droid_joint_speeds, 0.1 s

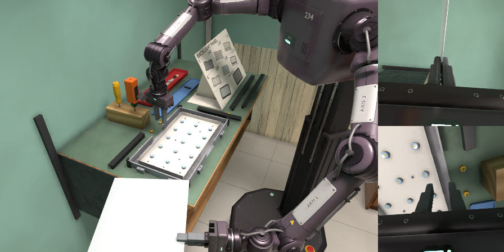R joints 87 29 -113 70 -66 5 95, 566 -203 91, 0 0 -100, 61 -79 0, 26. L joints 36 42 -97 46 59 13 -1, 627 334 67, 94 -34 0, 0 0 100, 1. Torso joints 867. Base. Camera 723 747 755, -23 -77 -59, -96 29 -1

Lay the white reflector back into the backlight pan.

[-0.07, 0.12, 0.15, 0.02, -0.10, -0.11, 0.59, 0.76, 0.00, 0.00, 0.00, 0.00, 0.00, 0.00, 0.00, 1.00, 0.000, 0.000, 0.000, 0.00]
